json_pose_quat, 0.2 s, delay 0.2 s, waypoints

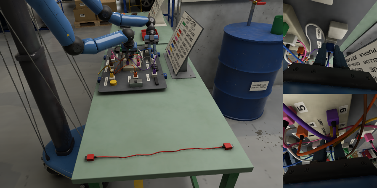R 442 160 88, 0 58 -82, -100 1 0, 23. L 596 200 77, 0 -61 -80, 100 0 0, 23. Base. Camera 478 -1109 634, 2 83 -56, 100 -5 -4
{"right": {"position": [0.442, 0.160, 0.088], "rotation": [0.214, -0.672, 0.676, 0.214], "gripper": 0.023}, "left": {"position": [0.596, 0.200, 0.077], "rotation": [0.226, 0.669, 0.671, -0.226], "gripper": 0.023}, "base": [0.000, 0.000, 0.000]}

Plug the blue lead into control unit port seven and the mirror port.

{"right": {"position": [0.440, 0.163, 0.088], "rotation": [0.211, -0.674, 0.676, 0.209], "gripper": 0.000}, "left": {"rotation": [0.225, 0.670, 0.672, -0.223], "gripper": 0.000}}
